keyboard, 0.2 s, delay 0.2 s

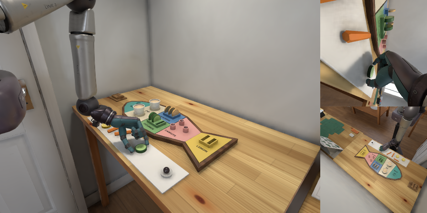R -86 393 534, 47 67 -58, 77 0 64, 34, tips 15 13 125, 15 79 125, 6 43 74, -10 40 66, -21 39 59. Base. Camera 413, -1 40 91, 100 2 0

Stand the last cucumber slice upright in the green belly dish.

> x23 thumb 0 -5 0 index 0 -2 0
